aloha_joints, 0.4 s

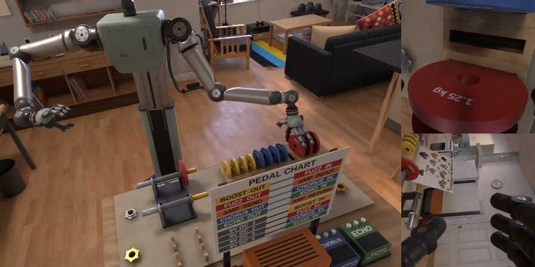R joints 36 85 -75 103 17 65 66, 440 -275 370, 18 98 4, -1 -3 100, 45, tips 0 -32 145, 23 31 146, 0 31 146, -23 31 147. L joints 25 23 81 65 5 -81 -69, 353 781 92, 37 12 -92, -87 -30 -39, 126, tips 0 76 144, 23 -102 129, 0 -74 147, -23 -103 129. Torso joints 922. Base. Camera 1453 372 980, -81 -5 -59, -1 100 -8
[0.442, 0.393, 1.415, 1.139, 0.090, -1.412, -1.209, 1.00, 0.000, 0.076, 0.144, 0.023, -0.102, 0.129, 0.000, -0.074, 0.147, -0.023, -0.103, 0.129, 0.623, 1.490, -1.313, 1.795, 0.300, 1.131, 1.150, 0.36, 0.000, -0.032, 0.145, 0.023, 0.031, 0.146, 0.000, 0.031, 0.146, -0.023, 0.031, 0.147, 0.922, 0.000, 0.000, 0.000]

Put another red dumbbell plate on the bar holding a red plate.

[0.460, 0.404, 1.419, 1.082, 0.146, -1.360, -1.270, 1.00, 0.000, 0.077, 0.144, 0.023, -0.103, 0.130, 0.000, -0.073, 0.146, -0.023, -0.103, 0.130, 0.623, 1.492, -1.313, 1.797, 0.301, 1.131, 1.151, 0.36, 0.000, -0.032, 0.145, 0.023, 0.031, 0.146, 0.000, 0.031, 0.146, -0.023, 0.031, 0.147, 0.922, 0.000, 0.000, 0.000]
